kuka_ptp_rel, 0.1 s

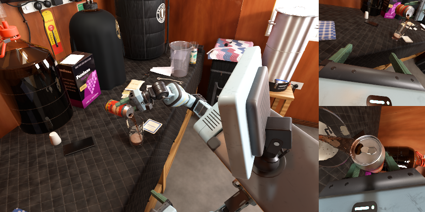R joints -8 61 74 130 -115 61 -75, 439 -558 189, 92 -16 -36, 37 7 92, 64. L joints 109 26 -68 112 69 -42 14, 510 -99 148, 28 -89 -37, -95 -30 0, 110. Torso joints 309. Camera 578 208 789, -32 -72 -61, -91 41 0

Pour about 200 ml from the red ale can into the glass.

R: PTP_REL {A1 0.14, A2 -0.32, A3 -0.21, A4 0.16, A5 -0.44, A6 -0.59, A7 -0.07}
R: GRIP(57.6)
